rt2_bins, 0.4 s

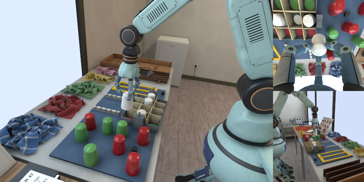R 439 -24 985, 1 1 -100, 54 84 1, 38, tips 0 -26 146, 24 14 146, -23 14 146. Base. Camera 265 562 1331, 20 -86 -47, -96 -26 8

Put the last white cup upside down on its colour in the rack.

0 87 71 121 127 128 131 213 128 128 128 128 128 128 128 128 128 128 128 128
